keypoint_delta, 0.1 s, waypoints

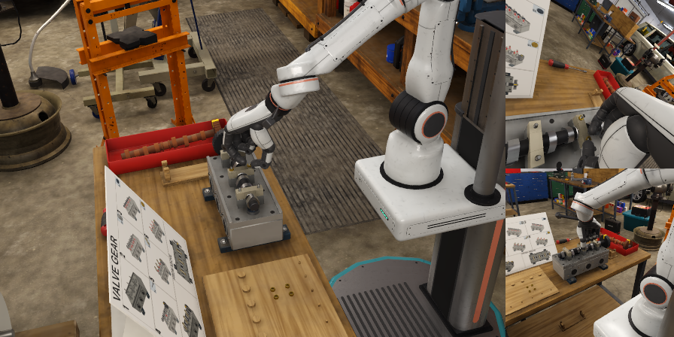R -50 806 1202, 2 100 1, -86 1 51, 3, tips 24 49 155, 25 84 157, 9 62 103, -14 57 93, -30 56 84. Base. Camera 958, -3 56 83, 100 5 0

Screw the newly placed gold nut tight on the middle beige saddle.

R501498501504500507490500492t500500500i500500501m500500502r500500501l499500499 B500500500
